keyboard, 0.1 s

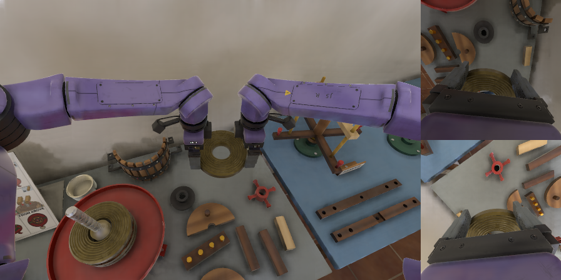R 112 500 355, 2 100 0, 4 0 -100, 94. L -45 500 349, -2 100 1, -3 -1 100, 94. Base. Head 0 52. Camera 760, 0 79 62, 100 0 0

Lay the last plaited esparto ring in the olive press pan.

R> a5 r18 s10 L> a5 r18 s9
